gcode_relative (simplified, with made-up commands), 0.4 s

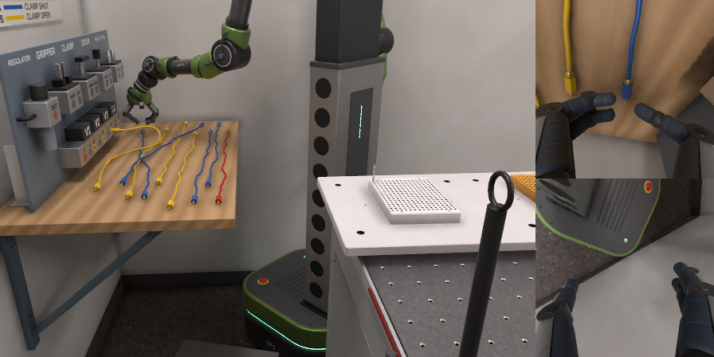R 6 -217 624, 37 16 -92, 78 48 40, 126, tips 0 -75 146, 12 74 147, -12 74 147. L 581 364 893, 22 -13 -97, 51 86 0, 22, tips 0 21 130, 12 -19 130, -12 -19 131. Base. Camera -998 1221 1346, 67 -65 -37, -70 -71 -1

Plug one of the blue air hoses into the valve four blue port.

T2 G91 G1 X-0.5 Y1.9 Z-29.1 A0.0 B0.0 C0.0 S22.5
